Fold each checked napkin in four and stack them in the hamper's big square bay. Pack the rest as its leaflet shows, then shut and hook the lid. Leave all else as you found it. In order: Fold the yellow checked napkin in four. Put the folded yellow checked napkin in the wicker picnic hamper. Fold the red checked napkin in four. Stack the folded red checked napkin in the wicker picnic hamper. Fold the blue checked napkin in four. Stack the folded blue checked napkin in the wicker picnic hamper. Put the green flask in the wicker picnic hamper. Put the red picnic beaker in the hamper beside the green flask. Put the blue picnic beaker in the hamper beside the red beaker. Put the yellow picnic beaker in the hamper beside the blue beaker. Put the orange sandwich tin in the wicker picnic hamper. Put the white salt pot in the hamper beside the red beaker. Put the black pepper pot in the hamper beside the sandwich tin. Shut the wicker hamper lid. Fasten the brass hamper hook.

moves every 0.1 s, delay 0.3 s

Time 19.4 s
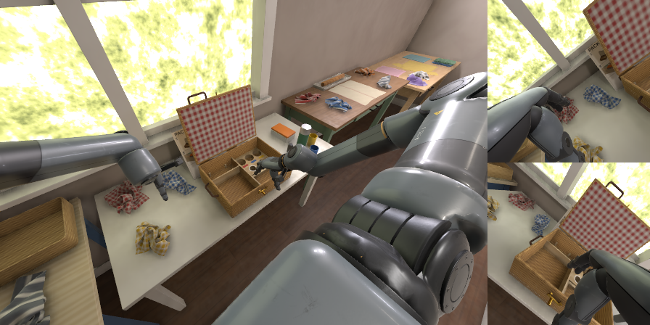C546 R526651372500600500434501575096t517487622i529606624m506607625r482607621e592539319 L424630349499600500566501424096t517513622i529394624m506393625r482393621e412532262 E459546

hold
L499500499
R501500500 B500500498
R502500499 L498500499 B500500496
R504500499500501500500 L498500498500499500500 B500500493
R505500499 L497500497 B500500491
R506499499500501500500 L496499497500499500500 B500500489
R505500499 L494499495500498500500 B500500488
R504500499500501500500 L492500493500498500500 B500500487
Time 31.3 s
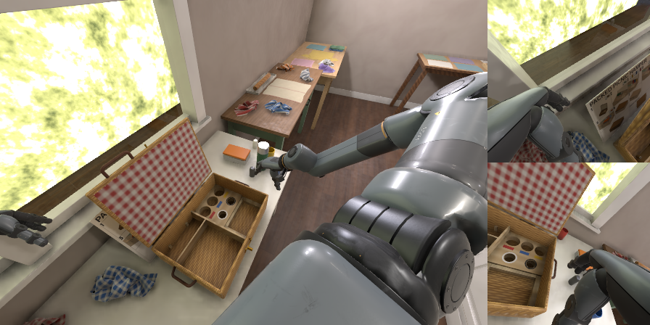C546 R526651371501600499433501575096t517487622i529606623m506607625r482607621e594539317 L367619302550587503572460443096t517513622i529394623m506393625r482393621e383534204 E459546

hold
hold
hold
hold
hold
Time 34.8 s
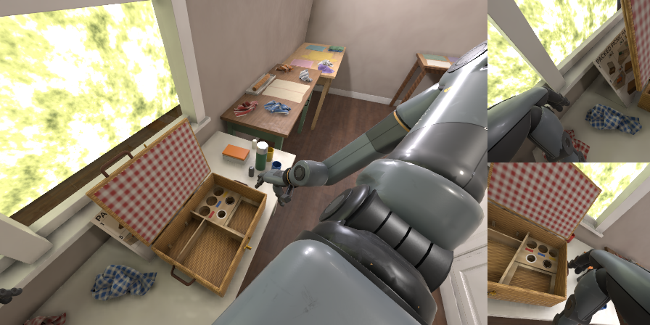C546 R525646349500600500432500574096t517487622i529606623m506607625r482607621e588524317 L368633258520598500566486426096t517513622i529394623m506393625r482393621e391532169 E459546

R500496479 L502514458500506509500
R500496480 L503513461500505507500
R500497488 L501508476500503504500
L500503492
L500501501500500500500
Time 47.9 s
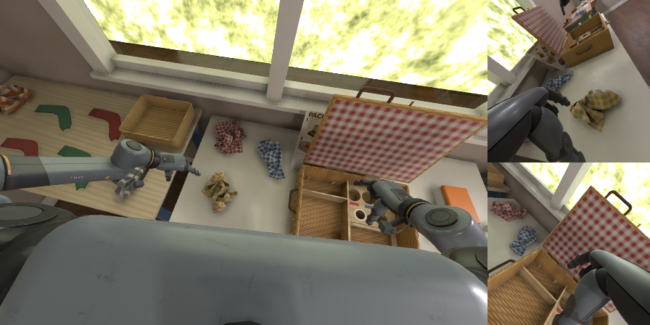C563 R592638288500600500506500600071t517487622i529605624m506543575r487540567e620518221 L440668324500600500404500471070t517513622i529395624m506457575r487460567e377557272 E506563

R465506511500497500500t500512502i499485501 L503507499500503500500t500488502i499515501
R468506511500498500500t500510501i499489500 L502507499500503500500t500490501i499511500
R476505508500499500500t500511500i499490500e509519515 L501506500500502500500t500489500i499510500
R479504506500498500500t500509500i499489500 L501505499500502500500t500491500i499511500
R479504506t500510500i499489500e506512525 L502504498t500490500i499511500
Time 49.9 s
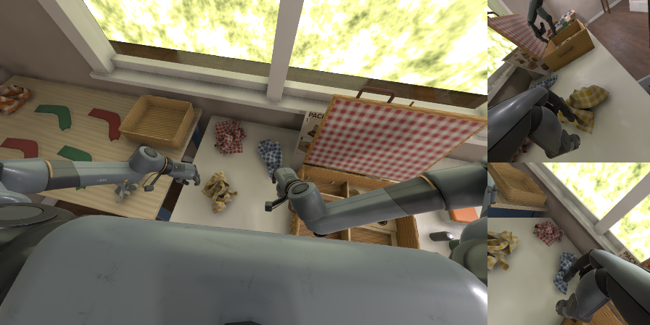C563 R529659307500600500488500599020t517521624i526571625m506544575r487540567e612568281 L444684322500600500400500490012t517474624i525434624m506456574r487460566e383571278 E506563

R469525510500499501500e470524510 L502510499
R470527510e470523508 L502511499
R471528509501499500500e469522505 L503510499
R471529509501499500500e468522503 L502510499
R471530509500498500500e468521500 L502510499
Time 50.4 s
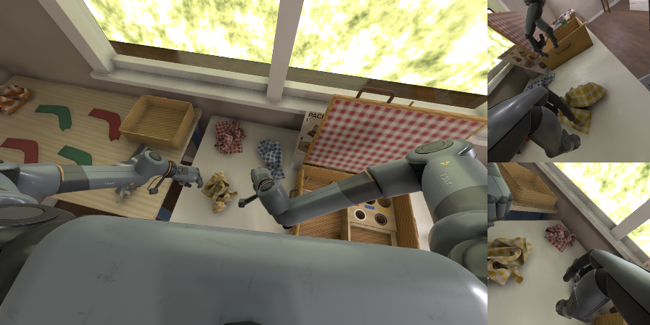C563 R511672313500600500486500599020t517521624i526571625m506544575r487540567e595582290 L446689321500600500400500490013t517474624i525433625m506456575r487460566e385575278 E506563

R473531508e468520498 L502510499
R474530508500499501500e468518496 L503510499
R483521505 L501507499
R494507502 L501502500
hold
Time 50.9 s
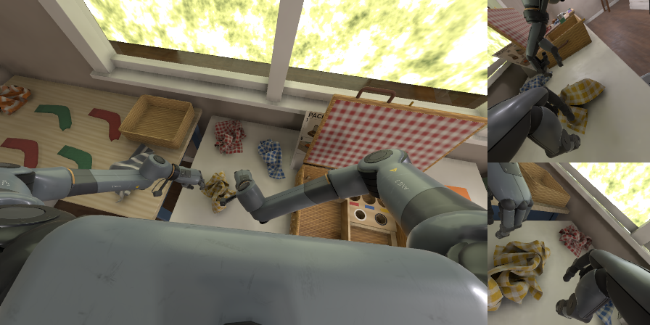C563 R495689318501600500483500599020t517521624i526571625m506544575r487540567e577594292 L447695321500600500400500490013t517474624i525433625m506456575r487460566e387580278 E506563

hold
hold
hold
R500510499 L510502497
R500520498 L521504494
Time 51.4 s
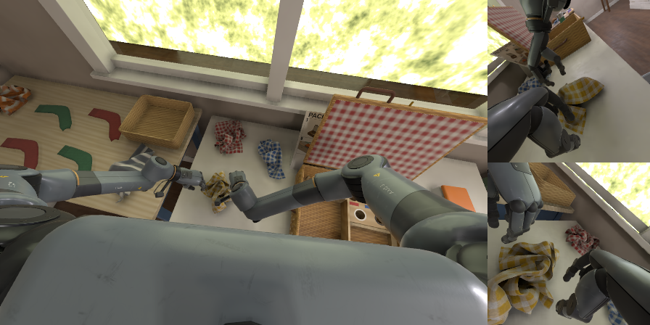C563 R490694319500600500483500598020t517521624i526571625m506544575r487540567e571597291 L448697321500600500400500490013t517474624i525433625m506456575r487460566e388582278 E506563

R500520498 L522505493
R500517499 L517506495
R500514499e492505497 L511508497
R500512499 L506509498
R500510500 L502510499
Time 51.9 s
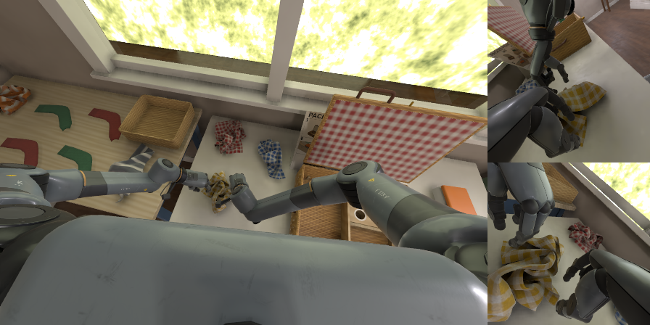C563 R490701318500600500483500598020t517521624i526571625m506544575r487540567e569600288 L454698319500600500400500490013t517474624i525433625m506456575r487460566e390584280 E506563

R500508500 L502510500
R500506500 L502511499
R500504500 L502511499
L500507500
L500503501
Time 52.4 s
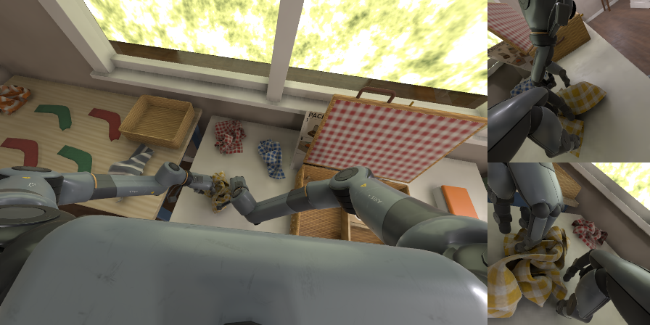C563 R490707318500600500483500598020t517521624i526571625m506544575r487540567e565603286 L458703318500600500400500490013t517474624i525433625m506456575r487460566e393588280 E506563

hold
R501504499t501501499
hold
R501502499
R501501500t500503500i500498500 Lt500498499i500502500
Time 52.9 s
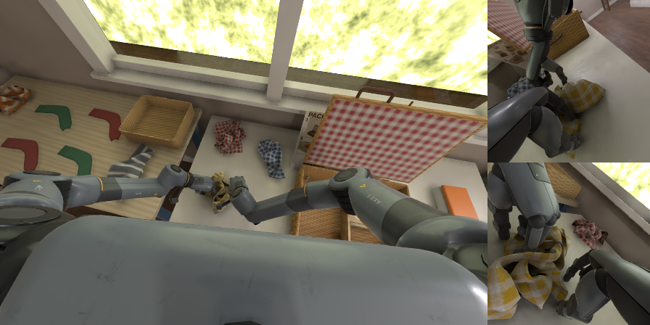C563 R490707318500600499483501598020t516521624i526571625m506544575r487540567e565603286 L458707318500600500400500490013t517474624i525433625m506456575r487460566e395591279 E506563

R500500500t500505500i500495499r500500499 Lt500495499
Rt501517496i499482495m500500497r500500497 Lt500490498i499507498m500500498r500500498
Rt503529491i498472489 Lt499500500i500501500m500499500r500500501
Ri498476490m500500497r500500497 Lt500496499i499505499m500500499r500500499
Rt501511497i499491497m500500497r500500497 Lt500502501i500498501m500500501r500500501
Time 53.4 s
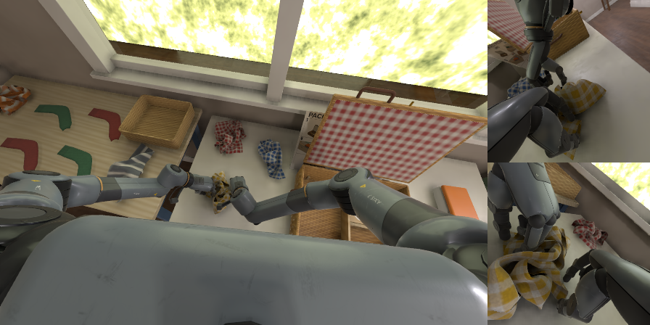C563 R490707318500600500483500598015t517525623i525568624m506544575r487540567e565603285 L458707318500600500400500490009t517471623i525434625m506456575r487460566e395591279 E506563

R500500500t499491504i501508505m500500502r500500502 Lt500499500i500501500
Rt500499501i500501502m500500501r500501500 Lt501490497i499509497m500500499r500500499
Rt501503500i500497500m500500497r500501498 Lt501500500i500499500m500500501r500500501
Rt500491502i501508502m500500502r500500502 Lt501493498i500506498m500500499r500500499
Lt501492498i500507498m500500497r500500497
